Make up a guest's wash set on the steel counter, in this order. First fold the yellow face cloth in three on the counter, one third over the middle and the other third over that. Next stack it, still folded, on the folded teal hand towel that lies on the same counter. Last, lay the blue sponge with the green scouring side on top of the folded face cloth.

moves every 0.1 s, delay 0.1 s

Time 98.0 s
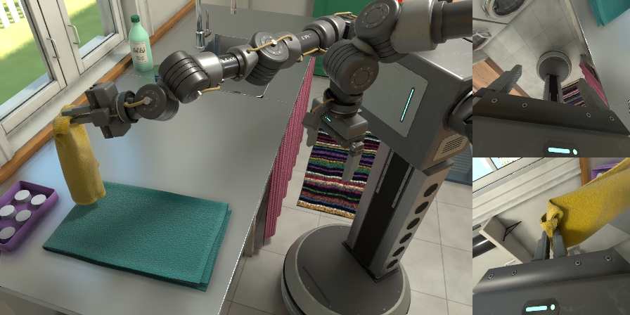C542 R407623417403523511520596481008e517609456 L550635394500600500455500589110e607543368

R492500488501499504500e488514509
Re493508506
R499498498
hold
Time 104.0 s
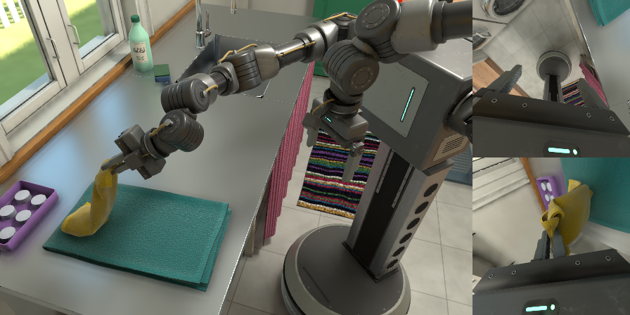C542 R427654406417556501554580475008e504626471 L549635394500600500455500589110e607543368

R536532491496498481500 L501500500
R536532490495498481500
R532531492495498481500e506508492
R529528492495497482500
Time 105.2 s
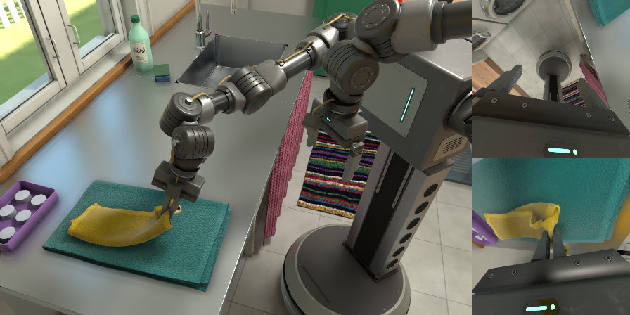C542 R460683397467593483592527473007e510636465 L550635394500600500455500589110e607543368

R513520497498499493500
R512522497499499495500
R510524498499499496500
R509522498499500497500
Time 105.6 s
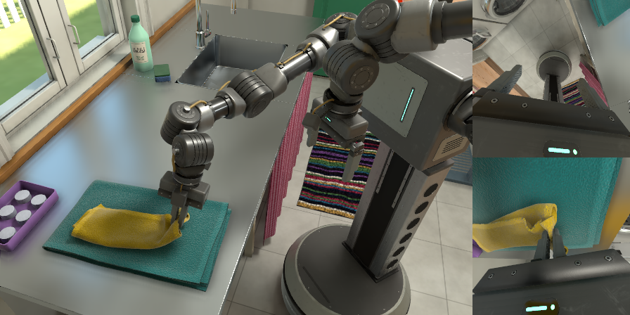C542 R465691396477595479595517473007e510639465 L550635394500600500455500589110e607543368

R505514499499500497500
hold
hold
R501500500
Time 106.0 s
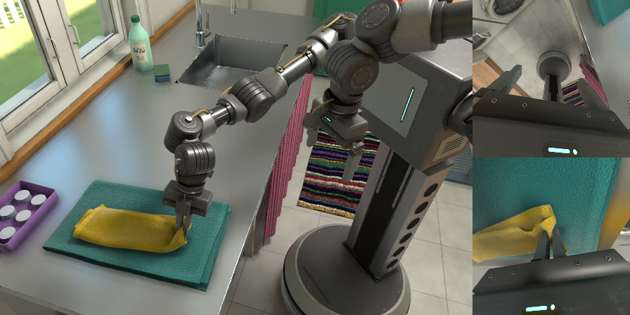C542 R467697395480596478595514474007e511643465 L550635394500600500455500589110e607543368

hold
hold
R504500499500500500511
R508500499500500500529
R511500498
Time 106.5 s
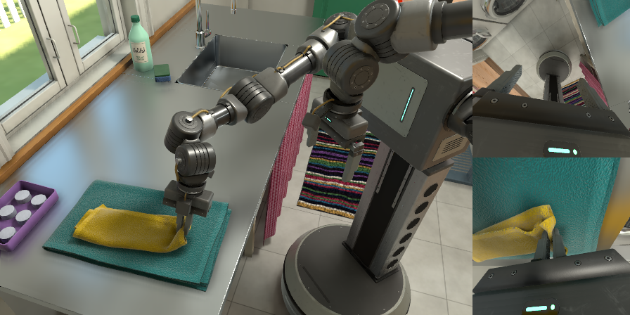C542 R468697395480596478595514474007e511643465 L550635394500600500455500589110e607543368

R510500497
R507499498e499494499
R503499499e496487500
R500499500e495482500
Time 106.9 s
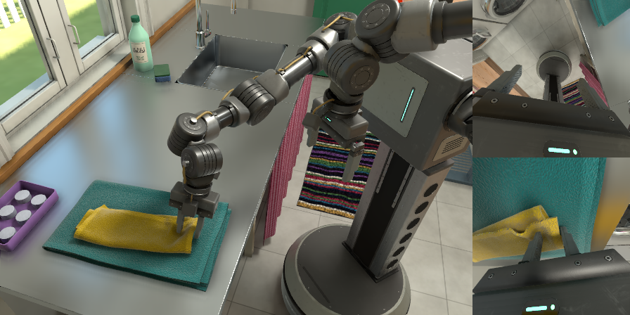C542 R471697394480596478595514474036e512645465 L550635394500600500455500589110e607543368

Re496482499
Re496481499
Re497481498
Re498483498
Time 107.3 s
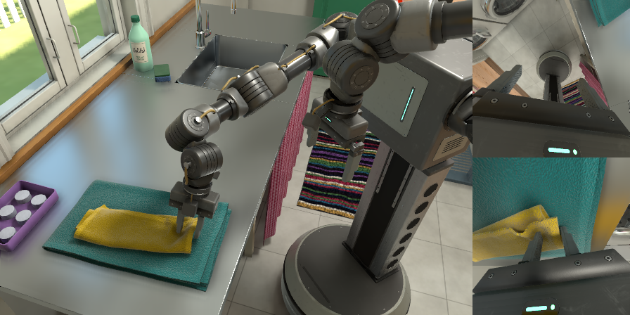C542 R471697394480596478595514473036e511638464 L550635394500600500455500589110e607543368

Re498485499
Re498486500
Re498485500
Re498481500
Re497476500
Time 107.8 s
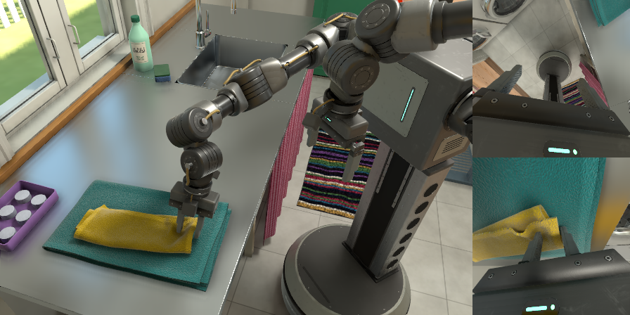C542 R471697394480596478595514473036e510634464 L550635394500600500455500589110e607543368

Re497471500
Re496466500
Re496461501
Re495455501
Re498486500
R502500500500500500518e498486500
R505500499e494443502 Le500500499
R508493499e495442502
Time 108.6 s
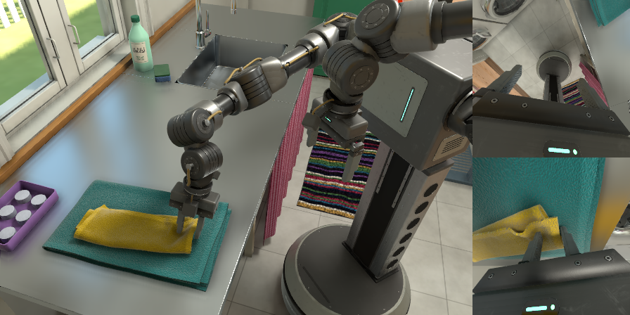C542 R471697394480595478595514474038e510633464 L549635394500600500455500589110e607543368

R512484503e498445502
R512475515506499496500
R504457518506499496500
R496452521505497497500e501461506
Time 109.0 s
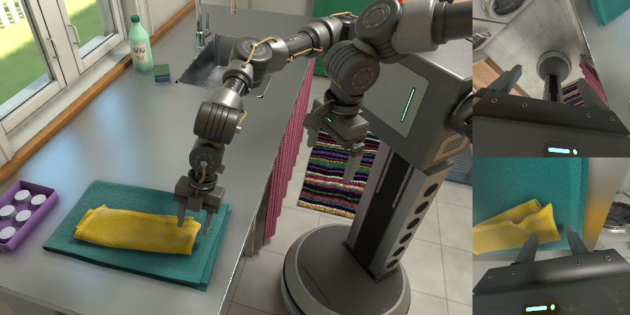C542 R474689394480596479596514474054e509615464 L550635394500600500455500589110e607543368

R489462537507496498500e493461519
R486477551509496498500e487463531
R485488560509497498500e482472538
R484492562508497497500e482479540
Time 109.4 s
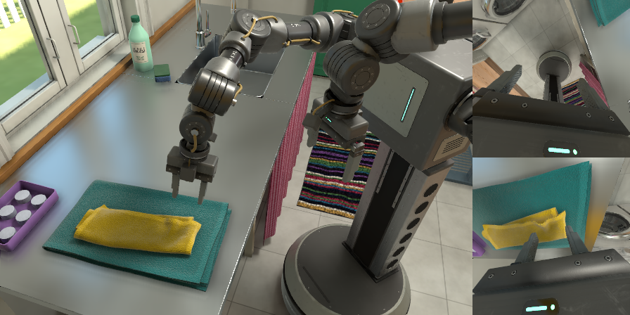C542 R470675411484598488597514480054e505598474 L550635394500600500455500589110e607543368

R484494562508496497500e485480539
R484493561508496498500e488481538
R485493561508496498500e489484536
R485493561508497498500e490488536
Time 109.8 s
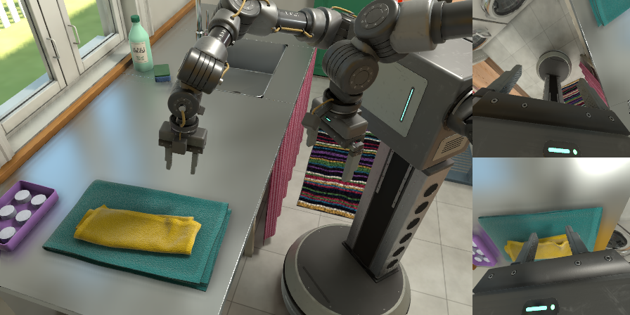C542 R464673431487599496598513486054e501592486 L549635394500600500455500589110e607543368

R485494560508497498500e492489534
R485495561508496498500e494489533
R485495561508496498500
R484495562508496497500
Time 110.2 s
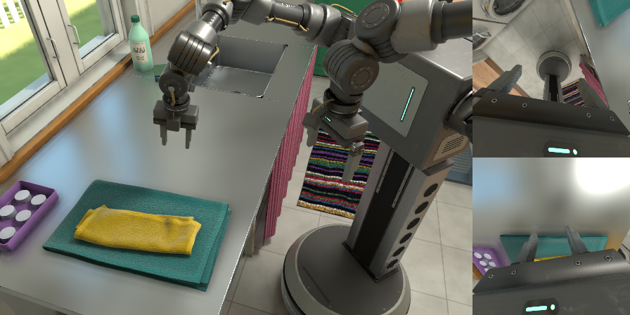C542 R459671454489599506599511492054e498588500 L550635394500600500455500589110e607543368

R485496561508497498500
R485497561508497498500
R485499562508497498500
R485499562508496498500e499496525
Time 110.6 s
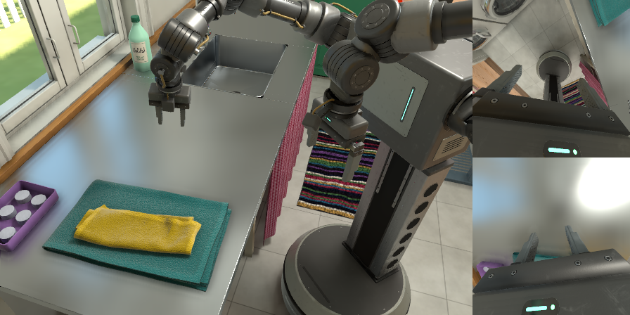C542 R452670480492598516600508498054e496586514 L550635394500600500455500589110e607543368

R486501561508496498500e500496524
R486501561508496499505
R486502561508497499500
R486503562508497500510
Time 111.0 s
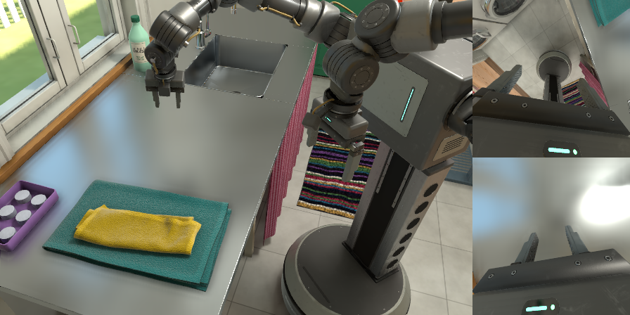C542 R447670500493597524600506503059e496585521 L550635394500600500455500589110e607543368

R486505562508497500500
R486505561507497500505
R487506561507497500500
R487507561507497500504
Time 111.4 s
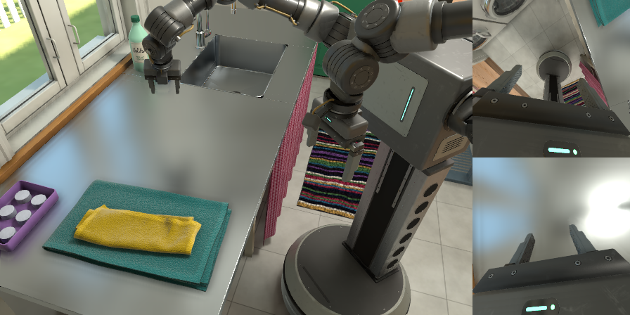C542 R442672524493594533600505508069e495587531 L550635394500600500455500589110e607543368

R487509561508497500500
R487509561508497500505
R487510560508496500500
R488510560507496500504
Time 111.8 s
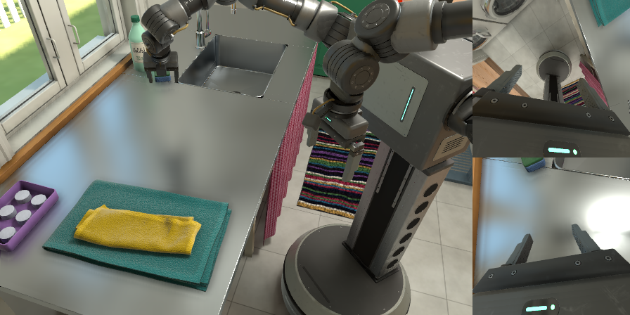C542 R436676550491590543599504513078e495592542 L550635394500600500455500589110e607543368

R488511560507497500500
R488511561508497501505
R487511561508497501500
R487510560508496500505
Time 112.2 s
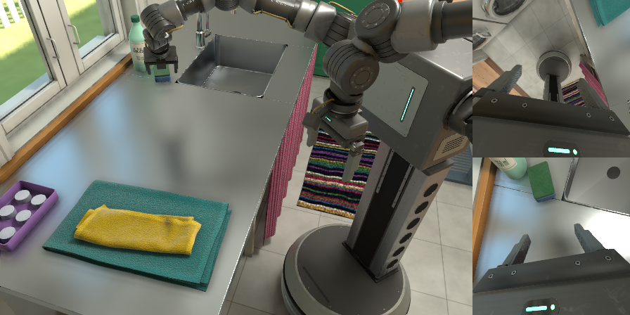C542 R432680573489586551598502518087e494600550 L550635395500600500455500589110e607543368

R487510559507496500500e499527515
R488509556507497500503e500531514
R490508548506497501500e498529511
R493506535505498501500e498521505
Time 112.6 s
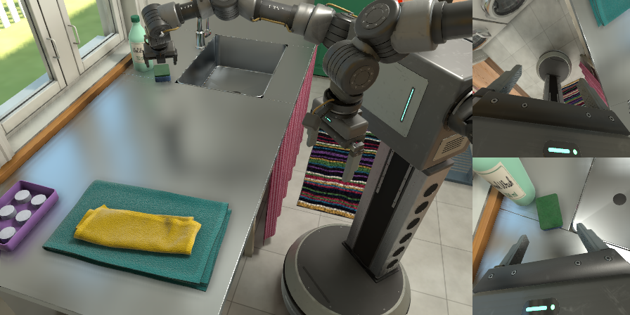C542 R428683592488582557598500521095e494608554 L550635394500600500455500589110e607543368

R496503518e499511503
R498500505
hold
R500499499500500500500
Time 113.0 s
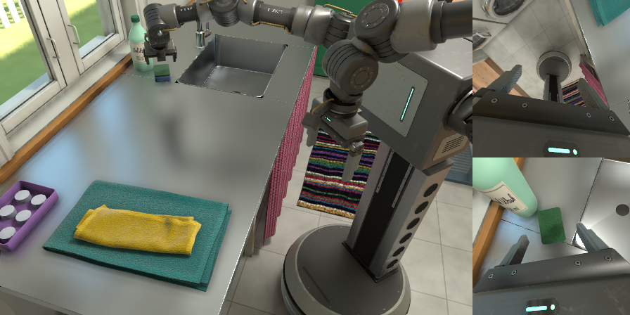C542 R426684599486579559597500523095e494613556 L550635394500600500455500589110e607543368

hold
hold
R500500499
R500500499
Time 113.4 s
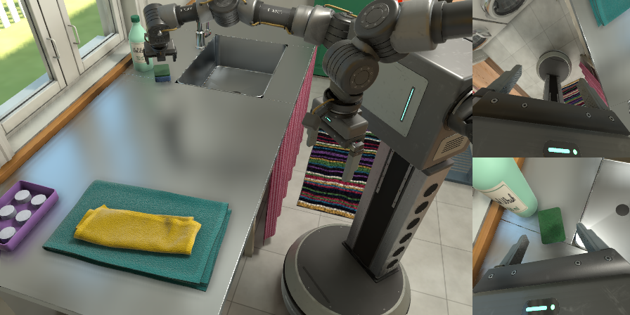C542 R426684599486580559597500523095e494613555 L549635395500600500455500589110e607543368

Re501506503
Re501509504
Re501511505
Re501510504
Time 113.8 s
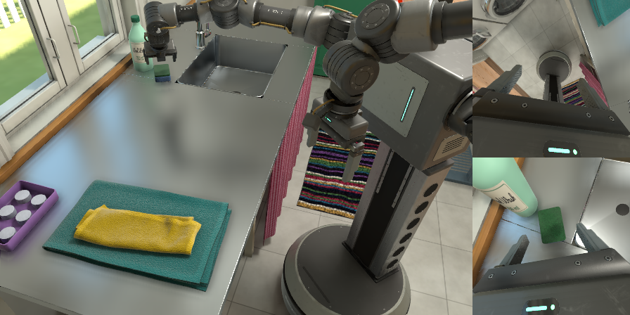C542 R426684598486580559597500523095e494615556 L550635394500600500455500589110e607543368

hold
Re501509505
hold
Re502510506
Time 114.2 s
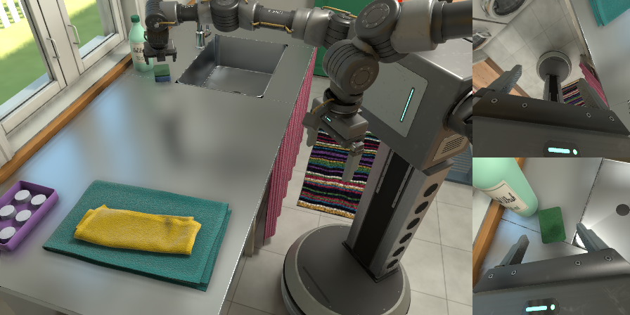C542 R426684598486580559597500522095e494619558 L550634394500600500455500589110e607543368

hold
Re502509506
hold
Re503509507
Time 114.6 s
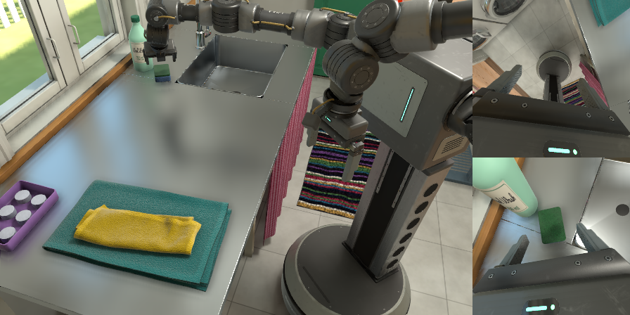C542 R426684598486580559597500523095e495621559 L550635394500600500455500589110e607543368

Re504509506
Re504511508
hold
Re503510507
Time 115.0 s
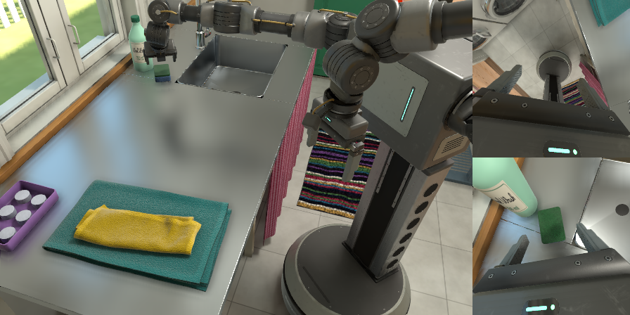C542 R426684598486580559597500523095e496625562 L550635394500600500455500589110e607543368

Re504513507
hold
Re503511505
Re504513505
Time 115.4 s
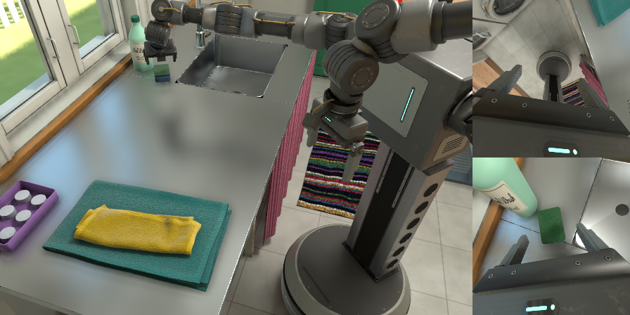C542 R426684599486580559597500523095e497628564 L550635394500600500455500589110e607543368

R498509504
R496522509
R495531514
R494532514
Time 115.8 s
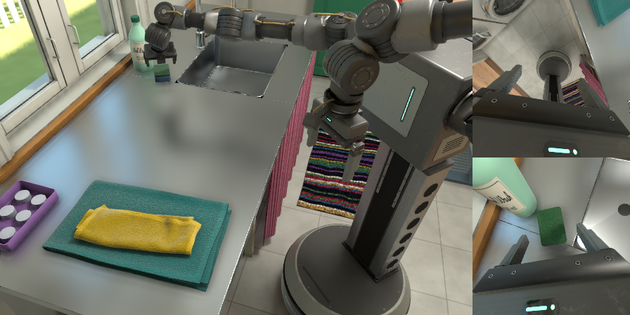C542 R425689601487580559597500522095e498633565 L550635394500600500455500589110e607543368

R495527513
R496522511
R497518511
R497516510
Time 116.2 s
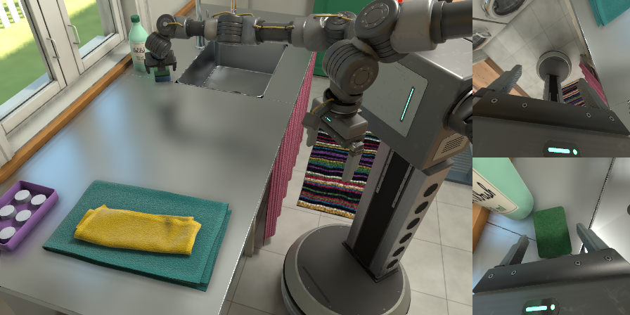C542 R424699606487580559597500522095e499637564 L550635395500600500455500589110e607543368

R498512508
hold
hold
R500500500500500500460
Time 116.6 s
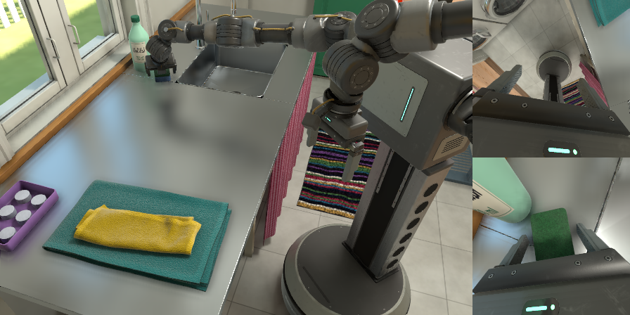C542 R423703608486580559597500522095e498639563 L549635395500600500455500589110e607543368

R500500500500500500460
R500500499500500500460
R500499499500500500469
hold
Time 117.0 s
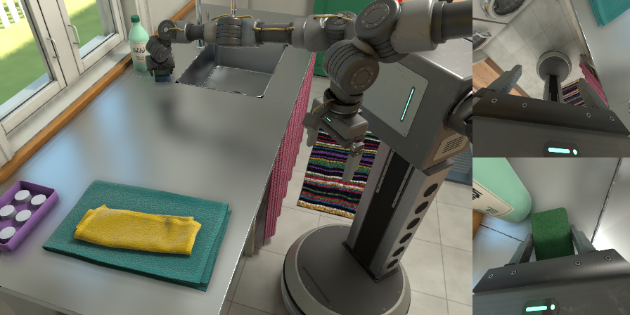C542 R423703608486580559597500523057e498639563 L550635394500600500455500589110e607543368

hold
hold
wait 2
R502489494
R504473485
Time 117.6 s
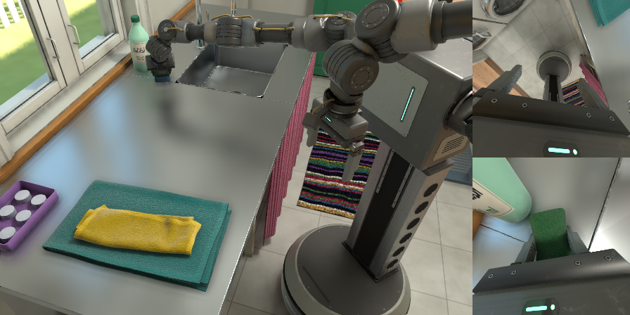C542 R423703608487580559597500522055e498639563 L550635394500600500455500589110e607543368

R505460473
R506456465500499500500
R505465466500498500500
R503479473500496500500
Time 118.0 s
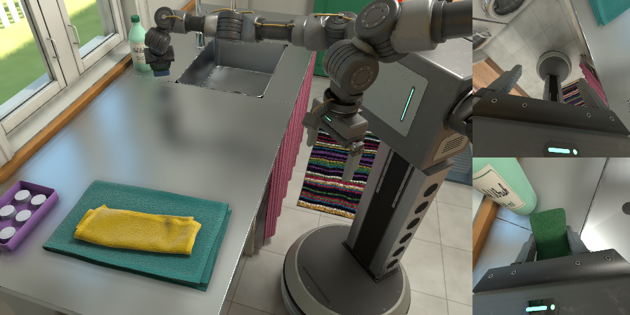C542 R425690598486580559597500524055e498635565 L550635395500600500455500589110e607543368

R500491479500495500500e501512497
R500495483500495500500e503524498
R499495484500496500500e504534493
R501495487500497500500e505537490
